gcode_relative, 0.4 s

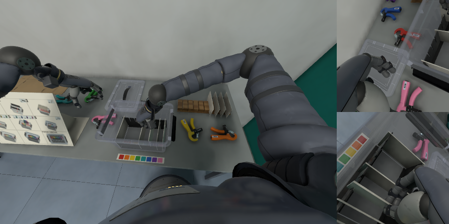R 408 4 130, -3 -23 -97, 32 92 -23, 0, tips 15 35 125, 21 48 121, 6 48 120, -10 40 66, -21 39 59. L 532 244 245, -11 15 -98, -61 77 19, 75, tips 15 -2 124, 24 -92 125, 6 -92 125, -10 -40 66, -21 -39 59. Base. Camera 122 -17 621, 57 -14 -81, -24 -97 0

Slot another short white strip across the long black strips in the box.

T1 G91 G1 X-0.5 Y-0.9 Z-30.0
T2 G91 G1 X0.0 Y0.0 Z0.0 A0.0 B0.0 C0.0 S74.9
